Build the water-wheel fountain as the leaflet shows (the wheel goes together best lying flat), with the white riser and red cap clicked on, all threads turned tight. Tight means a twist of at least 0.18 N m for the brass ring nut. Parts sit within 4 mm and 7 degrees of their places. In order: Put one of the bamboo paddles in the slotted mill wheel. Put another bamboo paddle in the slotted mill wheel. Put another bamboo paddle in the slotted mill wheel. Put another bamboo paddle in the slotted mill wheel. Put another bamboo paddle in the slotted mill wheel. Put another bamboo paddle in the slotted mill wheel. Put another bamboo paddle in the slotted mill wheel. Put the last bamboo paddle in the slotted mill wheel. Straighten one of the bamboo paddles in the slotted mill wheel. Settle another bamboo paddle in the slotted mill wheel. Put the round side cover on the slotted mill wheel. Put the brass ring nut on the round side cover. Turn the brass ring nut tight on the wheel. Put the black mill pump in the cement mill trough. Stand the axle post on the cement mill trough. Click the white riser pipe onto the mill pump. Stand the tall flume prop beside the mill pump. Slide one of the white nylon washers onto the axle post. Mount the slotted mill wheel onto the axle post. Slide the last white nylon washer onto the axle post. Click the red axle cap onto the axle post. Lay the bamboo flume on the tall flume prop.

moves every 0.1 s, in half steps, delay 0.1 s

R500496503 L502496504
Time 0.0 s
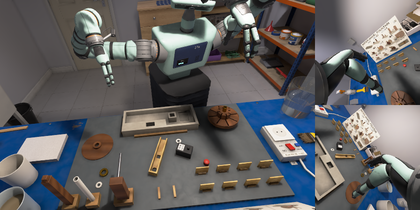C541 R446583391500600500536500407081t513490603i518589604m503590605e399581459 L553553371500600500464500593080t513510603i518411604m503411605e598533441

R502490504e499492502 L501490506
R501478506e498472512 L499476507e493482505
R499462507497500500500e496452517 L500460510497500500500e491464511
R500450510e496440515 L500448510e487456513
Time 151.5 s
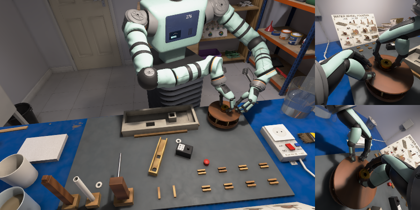C541 R568636399500600501545501411027t513520604i518560605m503560605e483590396 L581638398433574499506506600016t513475605i518446606m503446605e632603492

R499496502497534500500t502514496i499490498
Rt502512497i499491498
R498498499499502502500t501509498i499492498m501497499
Rt501507499i499494499m501498500 Lm499498502
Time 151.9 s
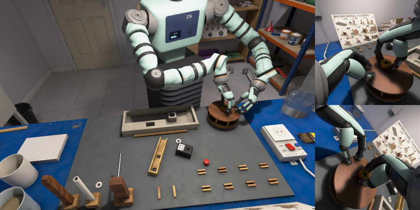C541 R568636399500600500525500403027t513520604i518560605m503560605e490593399 L581638398433574499506506600016t513475605i518446606m503446605e632603492

Rt501506499i499495499
R497496500500496500500t500503500i500498500m500499500
R497496500500488500500t500501500i500501500m499500500
R497498500500470500500t500499500i500501500m499501500
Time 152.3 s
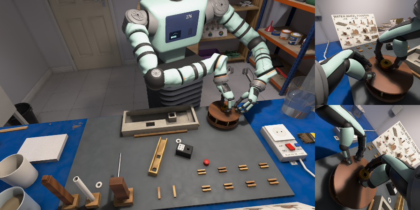C541 R568636399500600500527500404029t513519604i518561605m503560605e490593399 L581638398433574499506507600016t513475605i518446606m503446605e632603492

R497498500500448500500i500502500m500502500
R497498500500424500500t500498500i500502500m500503500 Lm500497503
R497498500500406500500i500502500e439462468
R497498500501398498500t500498500
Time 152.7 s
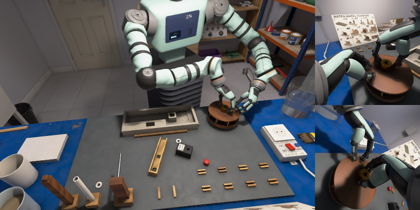C541 R568636399499600500567500426033t513517605i518563605m503562605e482590395 L582637398433574499506507600016t513475605i518446606m503446605e632603492

R497496500503396500500t500498500m500501500
R497496500503394500500m501501500 Lm499497502
R498496499503394500500
R498496496501398498500t500499500
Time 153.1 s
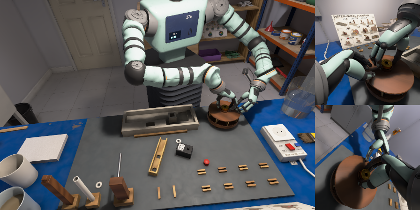C541 R567637399498600499600502496036t513515605i518564605m503564605e473580390 L582637398433574499506507600016t513475605i518446606m504447606e632603492

R501494496503398497500
R501494498504396498500 Lm499497501
R500496503503394500500
R500498503503394500500
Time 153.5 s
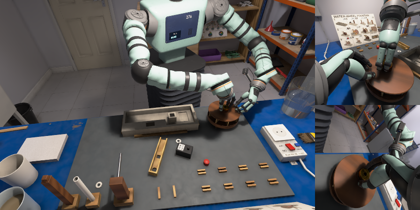C541 R567636398499600499574501568037t513515605i518564605m504564605e480579390 L582637398433574499506507600016t513475605i518446606m504447605e632603492

R500498503502396501500
R500496503500396500500
R499496504500396500500
R499496504499416502500 Lm499497502
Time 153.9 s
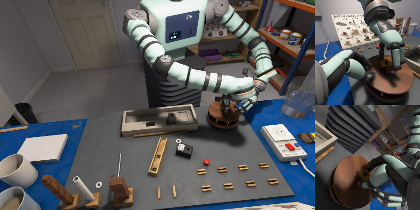C541 R568636398501600500503500600037t513515605i518564605m504564605e500579397 L581638398433574499506506600016t513475605i518446606m504446605e632603492

R497496503497440503500
R496498502499466502500
hold
R497498500499498502500
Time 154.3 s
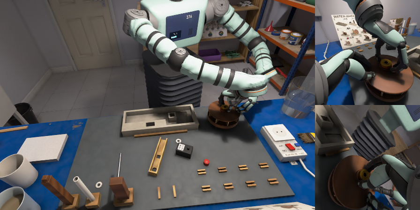C541 R568636399500600500466500594037t513515605i518564605m504564605e514577405 L582638398433574499506507600016t513475605i518446606m504446605e632603492

hold
hold
R496496502500504500500t500502500i500498500m500498500
R496496502500510500500t500505500i500495500m500495500
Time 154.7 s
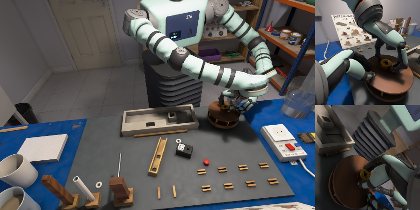C541 R568636398500600500465500594037t513515605i518564605m504564605e515577406 L582638398433574499506507600016t513475605i518446606m503446605e632603492

R497498500500522500500t500503500i500498500m500499500
R497498500500538500500t501514497i500492498m500496499
R497498500498568499500t502523493i499486496m500494498e433508458
R497498500500594497500t502520494i499488497
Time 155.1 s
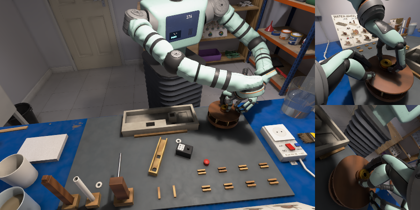C541 R568636398499600499489501599028t512519604i518560605m504560605e510578402 L582638398433574499506507600016t513475605i518446606m503446605e632603492

R496498502501606498500t503520494i499487497
R496498502501608498500t503521494
R497498500500608497500t504520494e405498471
R497498500500608497500t504517495i500489497m500497499
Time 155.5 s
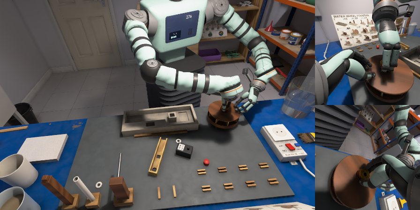C541 R568636398499600499564502577026t511520604i518560605m503559604e488580393 L581638398433574499506506600016t513475605i518446606m503446605e632603492

R497498500501604498500t504513496i499491498m500498499
R497498503501600498500t503510498i499493499m500499500
R498498506500598497500t503509498e476512501
R499498504500600497500t502510498i500491498
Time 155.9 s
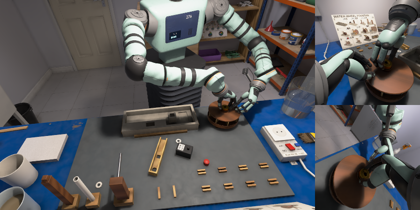C541 R567636398498600500599502510027t512521604i518561605m503560605e475574388 L581637398433574499506507600016t513475605i518446606m503446605e632603492

R499498502500606497500t503510498m500497499
R499498502498608499500
R502498501498610499500t503510498
R502498501497608500500t503511497i499490498
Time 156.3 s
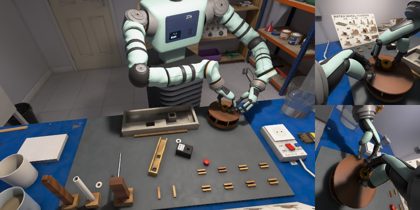C541 R567637399500600501577501436027t512521604i518561605m503560605e476583391 L581638398433574499506506600016t513475605i518446606m503446605e632603492

R500498500497590500500t503514497i499489498m501495499
R500498500497564500500
R500496500496536502500
Rt503513497i499491498m500497499
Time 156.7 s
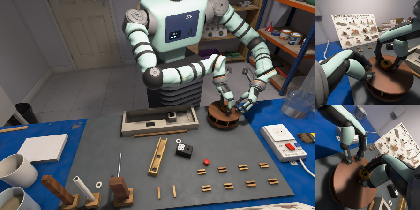C541 R568636399501600501531501405027t513520604i518560605m504559605e488591397 L581637398433574499506507600016t513475605i518446606m503446605e632603492

Rt503511498i499493499m500498500
R497498500500500500500t503509499i499494499
Rt502505499i500496499m500499500
Rt502504499i500497499m500500499
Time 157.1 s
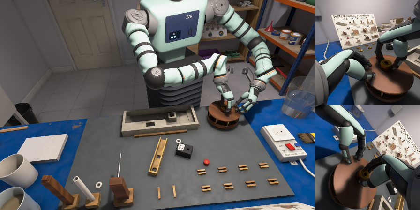C541 R568636399500600500525500403027t513520605i518560605m504559605e490591398 L582638398433574499506506600016t513475605i518446606m503446605e632603492

R500498500500496500500t500502500i500498500m500500499
R499498502500490500500t500501500i499500500m500500501
R499498502500474500500t500499500i500501500m500501501
R499498502500452500500t500499500i500502500m500502500
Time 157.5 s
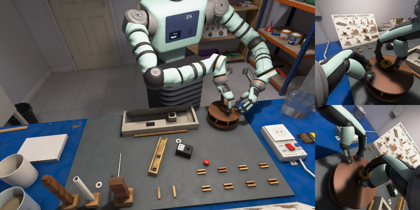C541 R568636399500600500531500405030t513519605i517562606m503560605e489591398 L582638398433574499506507600016t513475605i518446606m503446605e632603492

R497498500500426500500t500498500i500502500m500502500
R497498500500408500500t500496500i500503500m500504500
R497496500500398500500t500497500m500503500e445456473
R497496500503396500500i500501500
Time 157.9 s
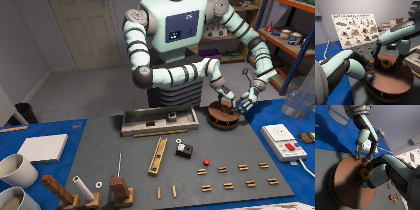C541 R568637399499600499579500439036t513516605i518564606m503563605e479587393 L581638398433574499506507600016t513475605i518446606m503446605e632603492

R498498499503396500500
R498498499503398500500
R500496497503400500500
R500494497501400498500
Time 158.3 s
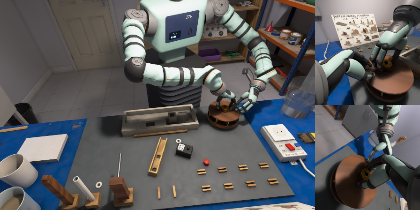C541 R567637399498600499599502512037t513515605i518565606m503565605e474576389 L581638398433574499506506600016t513475605i518446606m503446605e632603492

R500494500503398497500
R500496503503396500500
R502496504503394500500
R500496503502394501500
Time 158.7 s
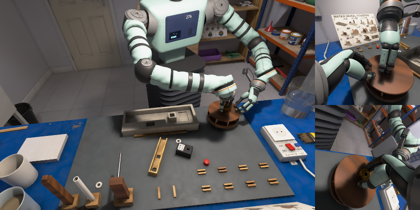C541 R567637398500600499562501579037t513515605i518565606m503565605e483578391 L581638398433574499506506600016t513475605i518446606m503446605e632603492

R500496503500396503500
R500496503500396503500
R499496502500412503500
R497496503499436502500
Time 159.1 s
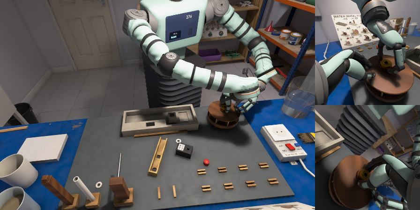C541 R568637398501600501489500599037t513515605i518565606m503565605e505578399 L582638398433574499506506600016t513475605i518446606m503446605e632603492

R497498503499460502500
hold
hold
Rt500501500i500499500m500499500
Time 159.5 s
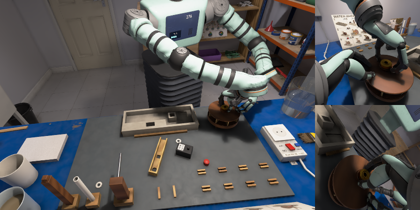C541 R568637399500600501465500594037t513515605i518565606m503565605e515576406 L582638398433574499506507600016t513475605i518446606m503446605e632603492

Rt500506500i500495500m500495500
R496496502500502500500i500495500
R496496502500506500500t500505500i500494500m500495500
R497498500500510500500t500500499i500494500m500495500
R497498500500522500500t501513497i500492498m500497499
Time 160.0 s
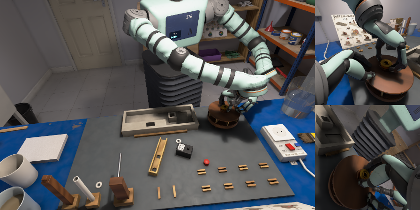C541 R568636399500600500467500594030t513518605i518561606m503560605e514577405 L582638398433574499506507600016t513475605i518446606m503446605e632603492

R496498502498540499500t502525492i500485495m500494497
R497498500498570499500t504534486i499479492m500491496e430508456
R497498500501594498500t505533487i499480493 Lm499498502
R497496500501606498500t506533487i499479493m501490497
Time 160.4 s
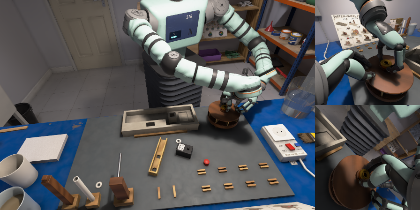C541 R568637399499600499499501600026t511520604i518558605m503558605e505578399 L582638398433574499506507600016t513475605i518446606m503446605e632603492

R497496500501608498500
R497498500500608497500t507532488i498480493e405494471
R497498500500608497500t508529489i497482494m500491497
R497498500500602497500t508522493i497487496m500492497
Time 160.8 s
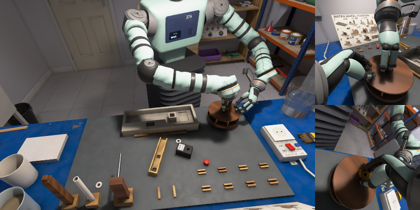C541 R568637398499600499571502570025t510520604i520558605m504559605e483579391 L582637398433574499506507600016t513475605i518446606m503447605e632603492

R496498502501596498500t507519495i498488497m500494498
R496498505501596498500i499487496e476506498
R496498505501600498500t505521494i499485496m500492498
R497498503500604497500t505521493i499484495m500492497
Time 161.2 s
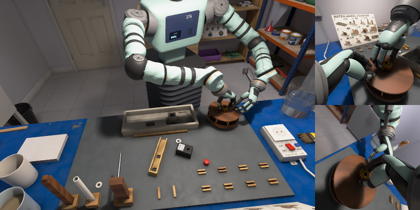C541 R568637398498600500600502502026t512521604i518560605m503559605e474574388 L582637398433574499506507600016t513475605i518446606m503447605e632603492

R500498503498606499500t505523492i499482495m501491497
R500498503498608499500t504526491i500480494m501489496
R500498503498610499500t504528489i500478493 Lm499497502
R500496500497592500500t504529489
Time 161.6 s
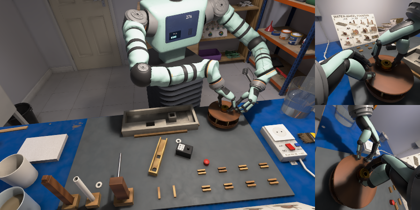C541 R567637399500600501571501430026t514521604i518560605m503559605e480584392 L581637398433574499506507600016t513475605i518446606m503446605e632603492

R500496503497566500500t505528489 Lm499497501
R499496502497540500500i498480493
Rt506526490i498481494m500491496
Rt505524492i498482495m500491497
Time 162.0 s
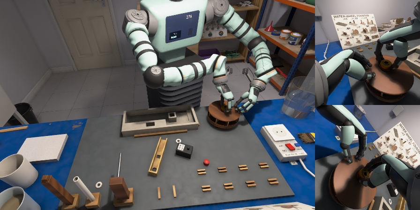C541 R568637399500600500526500404025t512521604i519559605m503558605e490589397 L582637398433574499506507600016t513475605i518446606m503446605e632603492

Rt505523492i499483495m500492497
hold
Rt504522493i499483495m501493497 Lm500498502
R500498500500502500500t503521493i498484495
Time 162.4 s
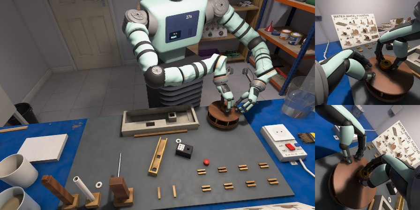C541 R568637399500600500526500403026t514521604i518560606m503558605e490589397 L581638398433574499506507600016t513475605i518446606m503446605e632603492

R500496500
R500496500
Rt504524492i500483495
Rt504526491i500482494m501492497 Lm499498502
Rt504527490
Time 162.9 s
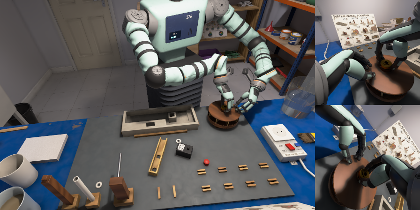C541 R568637399500600500525500403026t513520604i518559605m503558605e491589397 L582638398433574499506506600016t513475605i518446606m504446605e632603492

R500496500500498500500t503519494i499487496m500494498
R500496500500494500500t501506499i499496499m500498499
R500496500500484500500t500499500i500501500m500501500
R500496500500462500500t500499500i500501500m500502500
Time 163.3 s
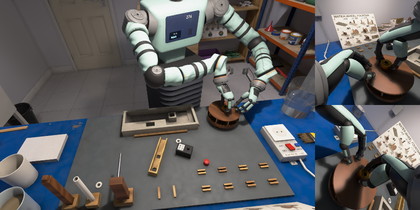C541 R568637398500600500528500404027t513519605i518560605m503558605e490589397 L582638398433574499506507600016t513475605i518446606m504446605e632603492

R500498500500440500500t500499500i500502500m500503500
R497498500500418500500t500499500i500502500m500503500
R497498500501402498500t499495499i500504500m500504500e438464472
R497498500503394500500i500502500 Lm499498501
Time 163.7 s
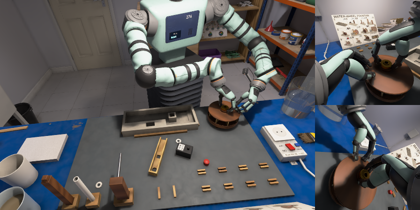C541 R568637399499600499572500430033t514516605i518562605m503562605e482586393 L582637398433574499506507600016t513475605i518446606m504446605e632603492

R497498500503394500500t499498500
R498496499501398498500
R498496499501402498500
R500496497503402500500t500501500
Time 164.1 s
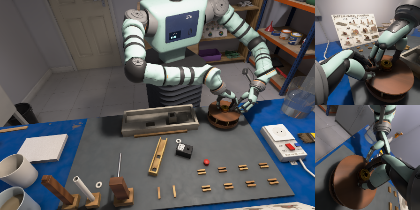C541 R568637399499600499600502502038t513513604i518564605m503564605e474576389 L581638398433574499506507600016t513475605i518446606m503446605e632603492

R501496498503402500500
R500494503504418498500
R499496504504440498500
R499498502501466498500
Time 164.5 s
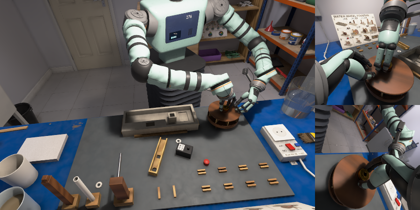C541 R568637398500600500578500563037t513514604i518564605m503564605e480577390 L581638398433574499506507600016t513475605i518446606m503446605e632603492

R499496502500488500500
Lm499498502
R499498502
Rt500502500i500498500m501499500
Rt500505500i500495500m501496500
R499498502500502500500i500495500
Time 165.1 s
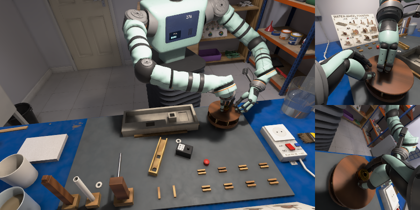C541 R568637398500600500571500570037t513514604i518564605m503564605e483578391 L581637398433574499506507600016t513475605i518446606m503446605e632603492

R499498502500506500500t500504500i500495500m500496500
R499498502500510500500t500499500i501500500m500496500
R497498500500520500500m500496500
R497498500500534500500t501505499i500496499m499500500
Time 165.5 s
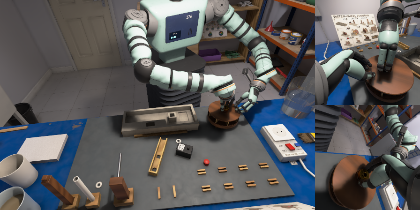C541 R568637398500600500574500567030t512517605i518560606m504559605e482578390 L581637398433574499506507600016t513475605i518446606m503446605e632603492

R498498499500558500500t502518496i499488497m500497498
R498498499500582500500t503528492i499482495m500492497
R499498502500590500500t504532488i499478492m501490496
R497498503500590500500e488496498
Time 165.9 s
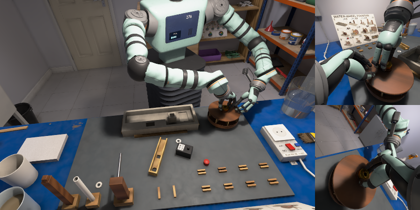C541 R568637398499600500595501530027t512519604i519559605m503558604e477573388 L581637398433574499506507600016t513475605i518446606m503446605e632603492

R499498502500592500500t505532487i497479492m500488496
R501496498500594497500t507531488
R500496497498580499500t508530488i497479493
R500496497498562499500t508529489i499480493m501489496
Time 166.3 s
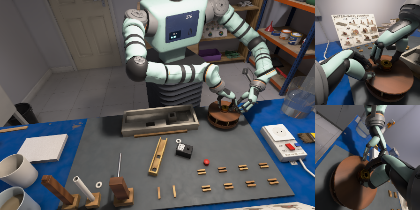C541 R568637399499600501596501470025t509520604i519558605m503559605e476576389 L581637398433574499506507600016t513475605i518446606m503446605e632603492

R498496496498538499500t508524492i499484495m501491497
Rt509519495i498488497m501492498
Rt510519495i498489497 Lm499500501
Rm500493498
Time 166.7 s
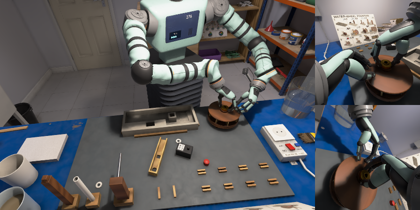C541 R568637399501600500578500437026t508519604i519557605m504559605e479580391 L582637398433574499506507600017t513475605i518446606m503445606e632603492

Rt510517496i498489497
R497498500500504500500m500495498 Lm499500501
R497498500500508500500t507520495i499488496m500495498
R497498500500516500500t507522494i499486496m500494498
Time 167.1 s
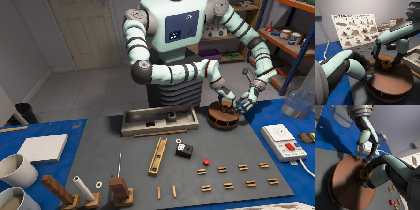C541 R568637398500600500577499436026t511519604i518558606m504557605e479580391 L581637397433574499506507600016t513475605i518446606m503446606e632603492

R499498502500524500500t507526491i499483494m500493497
R499498502500532500500t508528490i499482493m500492497
R500498500500540500500m500493498
R502496501500532500500i498481493
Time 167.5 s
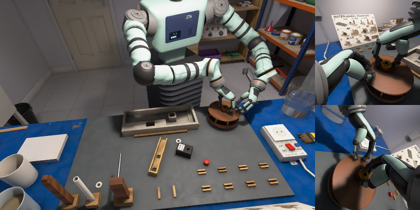C541 R568637398501600500565500424025t510520604i519558605m503556604e482582392 L581637397433574499506507600016t513475605i518446606m503446606e632603492

Rt511526491i497482495m500495499 Lm499500501
Rt512521494i497486496m500497499 Lm499500500
Rt513520494
Rt511518495i498488496m500498499
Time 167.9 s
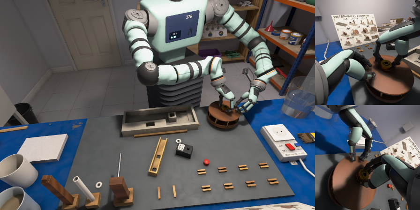C541 R568636398501600500554500416025t508520604i519558605m503556604e484583393 L582637398433574499506507600016t513475605i518446606m503446605e632603492

Rt505508499i499494499m500499500 L502498504m500501501
Rt499500500i501500500m500500501 L506488505
R500496503502502501500t498499500i501500500m500501500 L513472503
Rt499499500i500501500m500502500 L520456501
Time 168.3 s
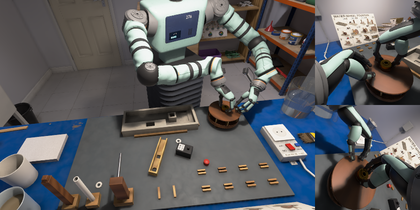C541 R568636398501600500554500416026t509519604i519559606m503556605e484583393 L582637398433574500506506600016t513475605i518446606m503446606e633603492

R499488504t500498500i500502500m500503500 L519456502
R497480503t501497500i500504500m500504500e504484495 L510466503m500500499
R497466500t503493500i499508500m500508500 L504478501
R497454500t504495500i499505500 L500490500498502499500
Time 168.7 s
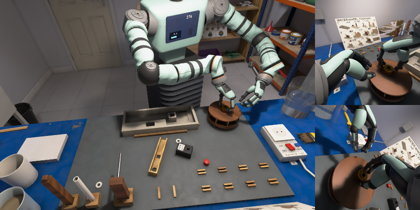C541 R568634398500600500554500416032t507516604i519562606m503559605e485581392 L586629398433574500506506600016t513475605i518446606m503447606e636598492

R497456500t504497500m501505500
R499466502 L499498502500500500500
R499480502 L499498502502498501500
Rt501500500
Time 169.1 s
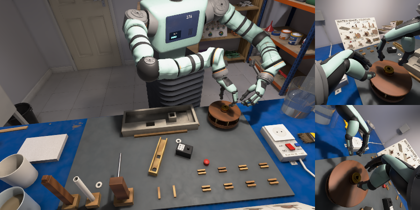C541 R568626398500600500554500416042t512512604i519567606m503566605e485576391 L587628398433574500506506600016t513475605i518446606m503446605e637597492

hold
Ri499500499
hold
Ri499500500
hold
L496496502
hold
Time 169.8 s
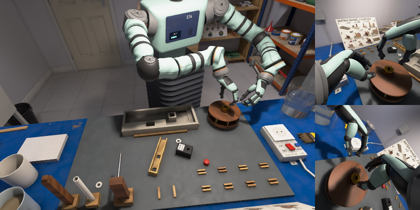C541 R568625398500600500554500416043t513511604i517567605m504566605e485576391 L587628398433574500506506600016t513475605i518446606m503446605e637597492

hold
R490496490
R479492475
R463490454
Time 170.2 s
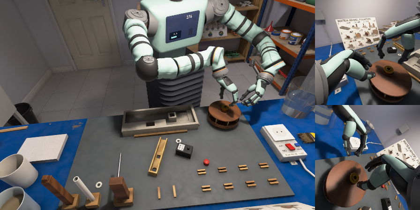C541 R567625396500600500554500416043t513511604i517567605m504566605e484576390 L586628398433574500506506600016t513475605i518446606m503446605e637597492

R448486434
R438484421
R433484414
R437484417
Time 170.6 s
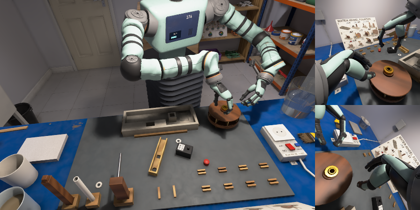C541 R556623381500600501554501416043t513511604i517567605m504566605e471573388 L586628398433574500506506600016t513475605i518446606m503446605e637597492

R445486426
R461490447
R475492467
R489494485 L499498502
